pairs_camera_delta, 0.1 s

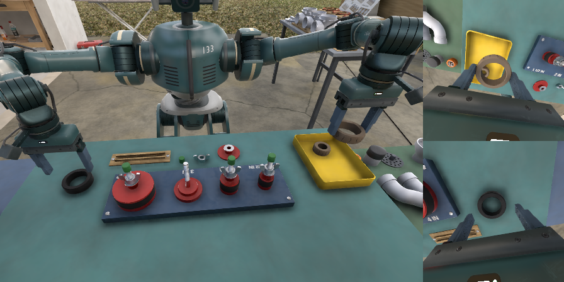R -367 69 549, 0 76 64, -100 6 -8, 91. L 336 -31 523, -1 76 65, -99 6 -8, 73. Base. Camera 473, 1 -76 -65

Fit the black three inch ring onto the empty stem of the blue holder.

R: position x=+0 y=+0 z=+0 rotation rx=-0.1 ry=-0.1 rz=+0.1 | L: position x=+21 y=+29 z=+31 rotation rx=+0.1 ry=+0.2 rz=-0.2 grip=-11 | base forward=+0 left=+0 turn_left=+0.0
